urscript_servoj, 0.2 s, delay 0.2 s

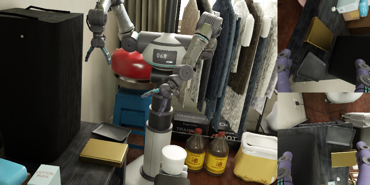R joints 166 18 -1 101 -19 -65 -87, 312 -258 285, 0 0 -100, 0 100 0, 83, tips 0 -50 96, 8 49 97, -8 49 97. L joints 130 -2 21 99 123 -17 8, 436 -8 178, 53 -57 -63, 22 -63 75, 83, tips 0 50 96, 8 -49 97, -8 -49 97. Torso joints 284. Camera 1266 78 581, -91 -15 -39, -19 98 6
servoj([2.8922, 0.3147, -0.0183, 1.7693, -0.3333, -1.1277, -1.5227]) # right
rq_move(0) # right
set_thumb([0.000, -0.050, 0.096]) # right
set_index([0.008, 0.049, 0.097]) # right
set_middle([-0.008, 0.049, 0.097]) # right
servoj([2.2722, -0.0269, 0.3604, 1.7209, 2.1418, -0.2932, 0.1420]) # left
rq_move(0) # left
set_thumb([0.000, 0.050, 0.096]) # left
set_index([0.008, -0.049, 0.097]) # left
set_middle([-0.008, -0.049, 0.097]) # left
set_torso([0.284])

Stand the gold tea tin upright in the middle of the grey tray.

servoj([2.0408, -0.1683, 0.2192, 1.5685, 2.5343, -0.7023, -0.0118]) # left
